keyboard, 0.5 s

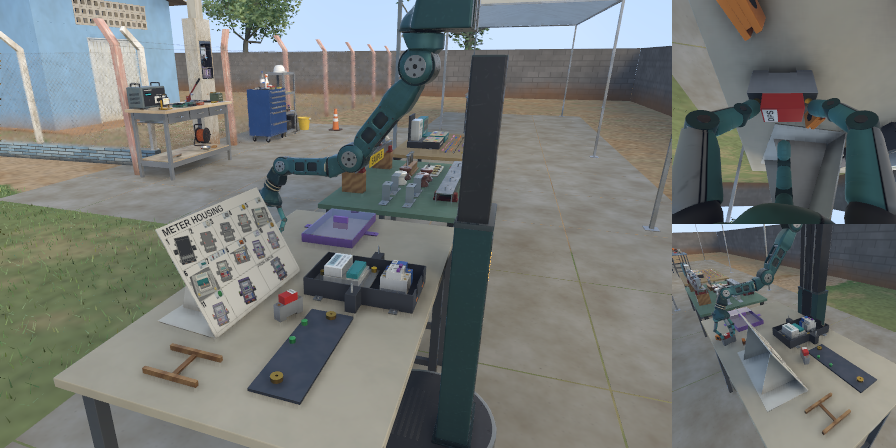R -252 577 1523, -7 91 -40, 76 -21 -61, 63, tips 0 -40 152, 35 20 152, -34 20 152. Base. Camera 646, 0 34 94, 100 0 0

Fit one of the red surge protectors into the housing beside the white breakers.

> f1 x20 thumb 0 12 1 index -10 -6 0 middle 10 -6 0
